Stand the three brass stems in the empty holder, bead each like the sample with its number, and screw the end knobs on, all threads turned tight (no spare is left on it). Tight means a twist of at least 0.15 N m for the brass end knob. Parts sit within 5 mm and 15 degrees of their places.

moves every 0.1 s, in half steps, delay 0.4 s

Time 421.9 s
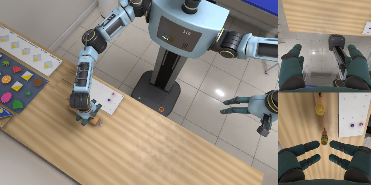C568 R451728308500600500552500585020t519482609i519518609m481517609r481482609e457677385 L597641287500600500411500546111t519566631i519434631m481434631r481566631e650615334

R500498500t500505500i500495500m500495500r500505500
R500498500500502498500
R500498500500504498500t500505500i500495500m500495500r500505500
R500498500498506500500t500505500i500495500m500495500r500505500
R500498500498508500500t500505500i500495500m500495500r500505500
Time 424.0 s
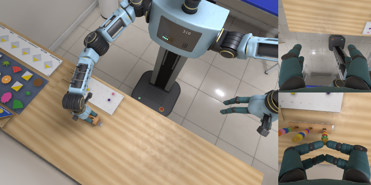C568 R444728307500600500585500447004t519491609i519511609m481506607r481494607e460677382 L597641287500600500411500546111t519566631i519434631m481434631r481566631e650615334

R503500525500642500500e494520519
R507500525500642500500
R514500522500642500500
R516502520500642498500
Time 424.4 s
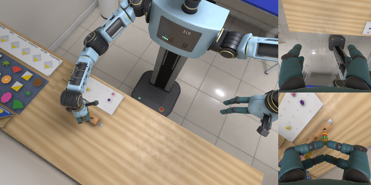C568 R442728310500600500506500400004t519491609i519511609m481506607r481494607e458682386 L597641287500600500411500546111t519566631i519434631m481434631r481566631e650615334

R518500516500644498500
R521500512500644498500
R523500507502642500500
R524500501502642500500
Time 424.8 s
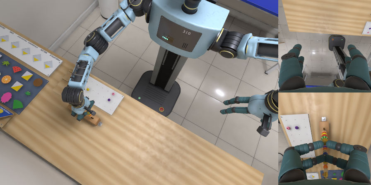C568 R443728314500600499437499422003t519491609i519511610m481506607r481495607e458685389 L597641287500600500411500546111t519566631i519434631m481434631r481566631e650615334

R523500496502642500500e526516485
R521500492500642500500e526512481
R517500488500642500500
R514500485500642500500
